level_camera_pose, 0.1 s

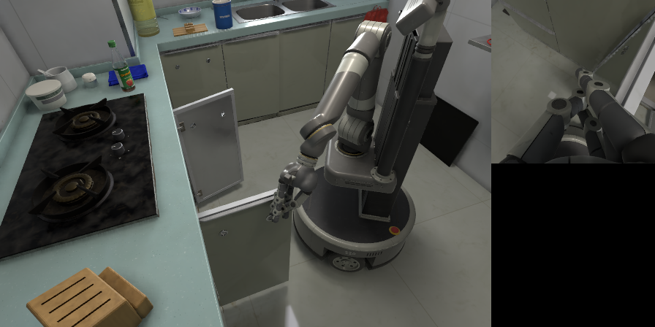R 71 767 583, -36 84 -40, -74 0 67, 0, tips 0 29 168, 30 13 190, 0 43 190, -30 10 189. Base. Camera 1480, -5 68 73, 100 8 0
R518692396464584460426500567000t500500500i500500500m500500500r500500500 B500500500

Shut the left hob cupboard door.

R515692410461585464432501574000t500509491m500483499r500502500
